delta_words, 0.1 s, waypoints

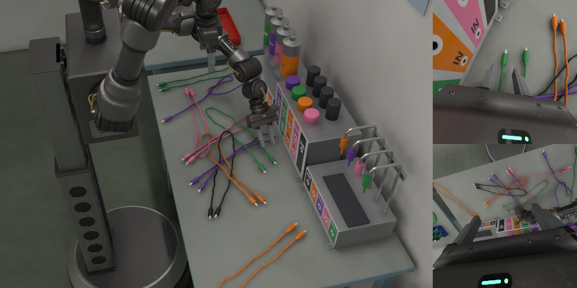R -33 914 1306, 0 100 0, -22 0 97, 110. L 187 1355 1375, 25 82 -52, -90 0 -43, 34. Base. Camera 1420, 0 70 71, 100 1 0

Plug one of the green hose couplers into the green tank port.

R away 1 L right 1 down 2 near 1 tipaway 0 B500500499
